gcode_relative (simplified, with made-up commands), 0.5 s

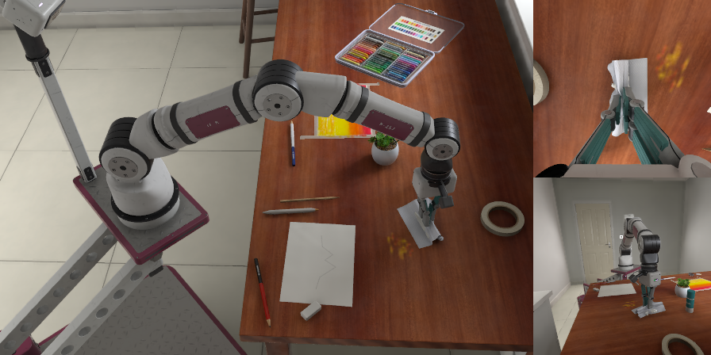R 798 -484 36, 0 0 -100, -88 48 0, 3. Camera -1 -1014 1162, 38 57 -73, 78 -62 -7

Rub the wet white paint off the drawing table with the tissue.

G91 G1 X-4.7 Y-10.7 Z-2.8 A0.0 B0.0 C0.0 S5.2
